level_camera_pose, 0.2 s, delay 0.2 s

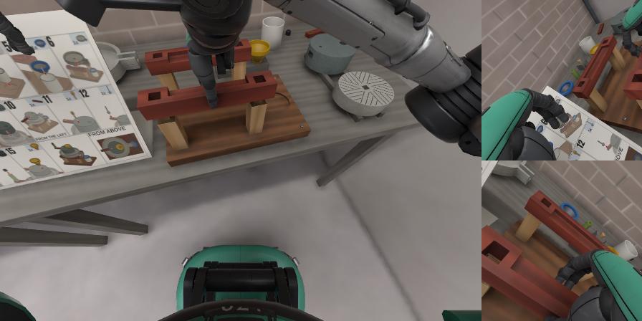R -59 213 268, 0 100 0, -26 0 97, 37, tips 16 20 124, 24 73 125, 7 73 125, -10 43 56, -22 42 51. L -329 127 223, 10 97 23, -41 26 -88, 50, tips 15 -14 124, 24 -79 126, 6 -79 126, -10 -40 66, -21 -39 59. Base. Head 0 42. Camera 383, 0 88 48, 100 0 0
R485553317500600500474500597037t500500500i500500500m500500500r500500500l500500500 L418532306510597523459526412050t500500500i500500500m500500500r500500500l500500500 B500500500 E500500

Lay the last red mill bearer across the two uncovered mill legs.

R485556317500600500474500597023t504543483i497478494m498478492r500499500 E501500
